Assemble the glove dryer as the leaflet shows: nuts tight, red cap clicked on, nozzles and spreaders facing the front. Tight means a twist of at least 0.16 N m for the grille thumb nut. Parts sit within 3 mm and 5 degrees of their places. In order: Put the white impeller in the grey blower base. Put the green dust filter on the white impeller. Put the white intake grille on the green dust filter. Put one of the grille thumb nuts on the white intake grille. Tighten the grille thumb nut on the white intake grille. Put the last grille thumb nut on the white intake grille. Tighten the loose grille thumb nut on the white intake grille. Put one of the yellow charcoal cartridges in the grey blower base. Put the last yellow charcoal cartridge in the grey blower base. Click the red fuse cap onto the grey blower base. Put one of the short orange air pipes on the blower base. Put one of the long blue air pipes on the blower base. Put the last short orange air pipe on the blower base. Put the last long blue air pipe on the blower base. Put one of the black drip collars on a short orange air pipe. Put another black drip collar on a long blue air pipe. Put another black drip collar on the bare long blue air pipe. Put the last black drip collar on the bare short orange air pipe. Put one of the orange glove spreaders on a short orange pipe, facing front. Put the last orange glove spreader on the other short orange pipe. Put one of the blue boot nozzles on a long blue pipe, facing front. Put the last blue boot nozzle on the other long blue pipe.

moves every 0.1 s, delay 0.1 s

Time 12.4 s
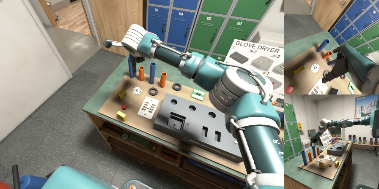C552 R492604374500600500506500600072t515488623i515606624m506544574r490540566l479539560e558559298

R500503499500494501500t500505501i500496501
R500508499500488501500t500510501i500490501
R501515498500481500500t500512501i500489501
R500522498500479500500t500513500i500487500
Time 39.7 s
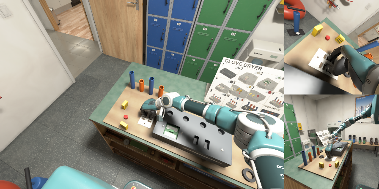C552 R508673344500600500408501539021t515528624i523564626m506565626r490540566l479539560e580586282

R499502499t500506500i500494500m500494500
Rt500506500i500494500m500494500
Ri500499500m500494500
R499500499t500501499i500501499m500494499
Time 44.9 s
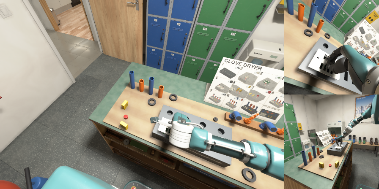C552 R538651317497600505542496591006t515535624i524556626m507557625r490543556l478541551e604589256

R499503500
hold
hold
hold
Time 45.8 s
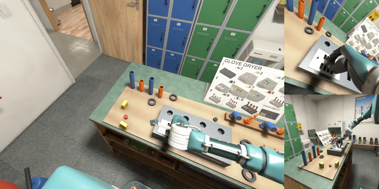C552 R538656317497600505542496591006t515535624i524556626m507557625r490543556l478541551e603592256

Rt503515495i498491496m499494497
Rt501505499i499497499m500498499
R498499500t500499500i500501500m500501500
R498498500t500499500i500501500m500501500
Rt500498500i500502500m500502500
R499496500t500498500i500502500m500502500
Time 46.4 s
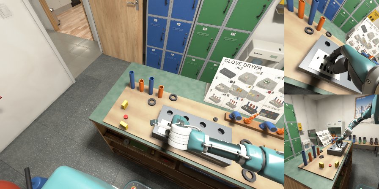C552 R538656317497600505542496591010t515533625i524557626m507558626r490543556l478541551e603592256

R500487500t500495500i500507500m500506500r500499501l500499501e504491502
R505478501t500499500i500503500m500502500r500499502l501498503e508485501
R521478506500498500500t500495500i500507500m499506500r500498506l501498505e516478491
R538485512499496499500t500492500i500509500m499509500r500499504e523475480
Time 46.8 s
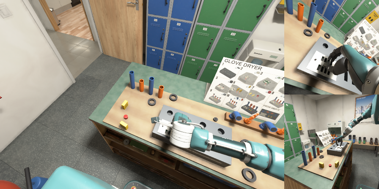C552 R540650318497600506542496591018t515529625i524562626m507563626r490542558l478540553e605589256

R551494516499495499500t500493500e525474473
R555500517499495499500r500500502l500500502e521477473
R557502518499495500500e518479474
R556503519499495500500r500500502l500500502e514481479
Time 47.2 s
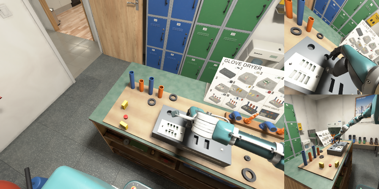C552 R560649324498600504536497593034t515522625i524571626m506571626r490541562l479539557e613579247

R556503518499495499500r500500502l500500502
R556503518499495499500r500500502
R556502518500495499500r500500502l500500502
R556503518500495499500
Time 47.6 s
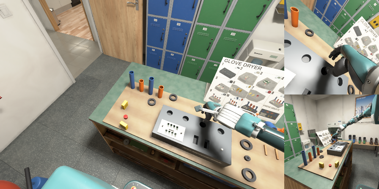C552 R584650332499600501529499596034t514522625i524571626m506572626r490541565l478539559e618572241

R556505517499495499500r500499501e502488502
R552511516499495499500e499490509
R540522514500496499500e495502514
R527533509500497499500
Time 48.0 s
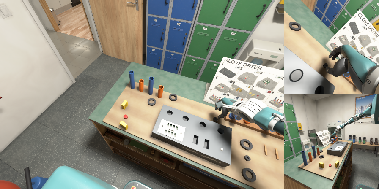C552 R606654339500600500522500598034t514522625i524571626m506572626r490540566l478539560e618568241

R512533503
R503524500
R498514498
R498506499
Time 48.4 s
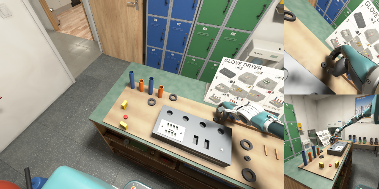C552 R611665341500600500520500598034t514522625i524571626m506572626r490540566l478539560e615573245

hold
R498500500
hold
hold
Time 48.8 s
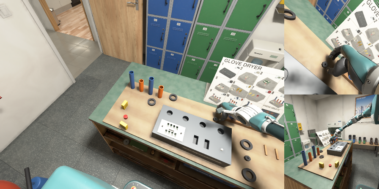C552 R611667341500600500520500598034t514522625i524571626m506572626r490540566l478539560e615574246

hold
R497508498500499500500
R495517497
R495521497500499500500
R497516498t501504500i500496500m500496500
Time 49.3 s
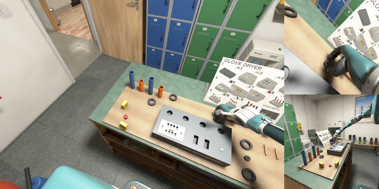C552 R610671341500600500519500598034t514522625i524571626m506572626r490540566l478539560e614576247

R498510499t501506500i500494500m500494500
R498505499t500506500i500494500
Rt500506500i500493500m500494500
R498501499t500505500i500493500m500494500
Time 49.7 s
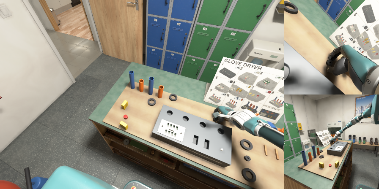C552 R610675341500600500519500598023t515528625i524566626m506566626r490540566l478539560e613579248

Rt500502500i500493500m500494500
Rt500504499i499497499m500498499
Rt501510497i499496498m500497498r500500498l501500498
Rt502516495i498494497m500495497r500500497
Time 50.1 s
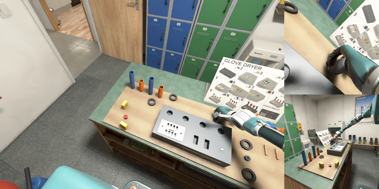C552 R610675341500600500519500598019t515528625i524562626m506563626r490540566l478539560e613580248

Rt502516495i499493497m500494497l501501497
R499493499i499491497m500493497r500500497
R498483499t501515496r500500497l501500497
R498470500r500500497l500500498e508481495
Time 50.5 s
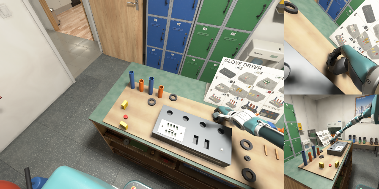C552 R610674340500600500519500598017t515530624i525562625m506563625r490540562l479540557e613579247

R498461500e509477495
R498457499i498492498r500500497l500500498e509476493
R497457499e508478492
R498461499r500501497l500501498e507480492
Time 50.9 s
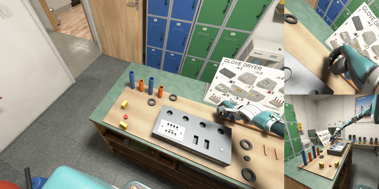C552 R610661341500600500519500598017t515530624i525562625m506563625r490540560l479540555e617571244

R498469499
R498480499
Rr499501499l500501498
hold
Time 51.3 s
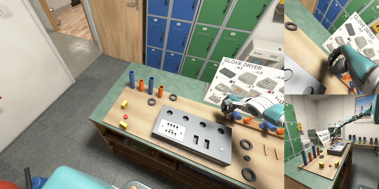C552 R610648341500600500519500598017t515530624i524562626m506563625r491541557l478541552e619564241

hold
Rt502515495r500502499
R498499499
Re500507496
Re499516494
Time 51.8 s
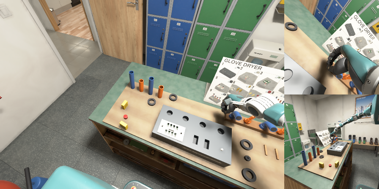C552 R610648340500600500519500598017t515530624i524562626m506563625r490543556l478541551e619564241

Re498522493
R499499500e497522494
R499499500e497521493
Re496521493
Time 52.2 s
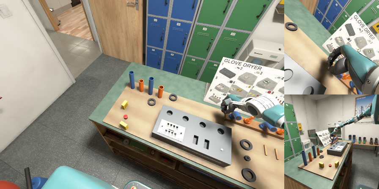C552 R610648341500600500519500598017t515530624i524562626m506563625r490543556l478541551e618572238

Re495522494
Re495520494
Re494521495
R499499499e494519496
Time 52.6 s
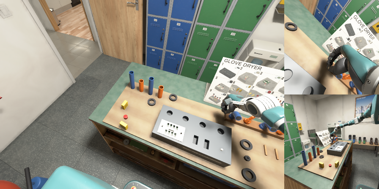C552 R610648341500600500519500598017t515530624i524562626m506563625r490543556l478541551e617580236

R499499499e496512498
hold
hold
hold
